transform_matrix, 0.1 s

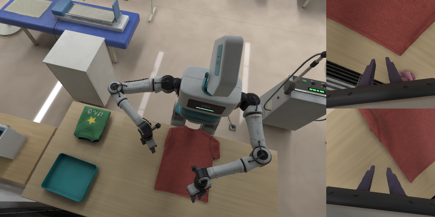R 378 -256 888, 14 17 -98, 70 68 22, 38. L 598 77 884, 37 11 -92, -61 78 -15, 33. Base. Camera 680 -133 2100, -45 -9 -89, -25 97 2
right matrix: -0.698 0.702 0.141 0.378 0.716 0.677 0.169 -0.256 0.024 0.219 -0.975 0.888; gripper: 0.038
left matrix: -0.703 -0.608 0.368 0.598 -0.616 0.780 0.111 0.077 -0.354 -0.149 -0.923 0.884; gripper: 0.033
base: 0.000 0.000 0.000

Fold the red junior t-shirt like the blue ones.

right matrix: -0.768 0.633 0.095 0.354 0.640 0.751 0.162 -0.252 0.031 0.185 -0.982 0.887
left matrix: -0.758 -0.503 0.414 0.596 -0.505 0.855 0.114 0.057 -0.412 -0.123 -0.903 0.885
